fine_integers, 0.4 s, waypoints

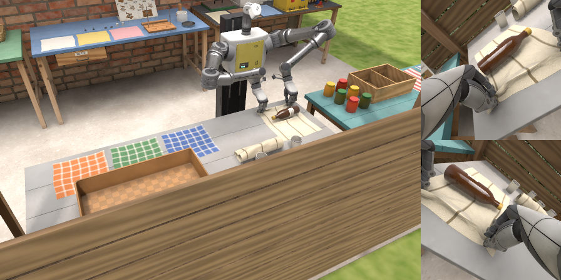R 482 -99 18, 0 0 -100, 100 1 0, 1, tips 17 40 136, 26 56 136, 6 58 136, -11 52 132. L 482 110 17, 0 0 -100, -100 -1 0, 0, tips 17 -42 134, 25 -61 135, 7 -55 136, -11 -52 132. Base. Camera 1966 -1145 1188, -71 33 -62, 42 91 0
48185,-9876,1758,22073,22350,10,96,1664,3995,13578,2556,5634,13631,647,5787,13636,-1108,5197,13151,48154,10994,1656,-22275,22150,-15,0,1712,-4214,13446,2476,-6104,13477,667,-5475,13566,-1143,-5218,13155,0,0,0

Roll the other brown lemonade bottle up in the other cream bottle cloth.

48222,-9925,1557,22077,22336,-9,0,2054,7001,12331,2168,3999,12960,563,4864,13164,-1109,5151,13138,48153,11100,1387,-22280,22136,-11,0,2156,-7728,11654,2189,-4358,12704,596,-4438,12981,-1142,-5337,13164,1,-14,1
